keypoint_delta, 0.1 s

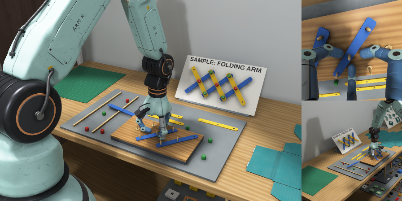R 12 585 851, -2 100 -1, -35 0 94, 36, tips 0 -26 133, 22 13 133, -22 13 133. Base. Camera 618, -1 47 88, 100 1 0

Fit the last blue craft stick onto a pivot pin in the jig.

R500491500502500496498500504t500500500i500500500m500500500 B500500500
